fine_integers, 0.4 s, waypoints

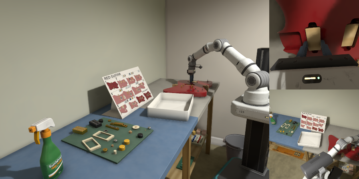R -189 -635 60, 0 0 -100, 96 28 0, 41. Base. Camera 1464 335 501, -64 -72 -26, -73 68 -5
-18859,-63453,5972,-18820,-25142,54,4140,0,0,0

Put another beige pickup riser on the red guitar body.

-18872,-63453,5937,-18819,-25141,47,5640,28,0,0
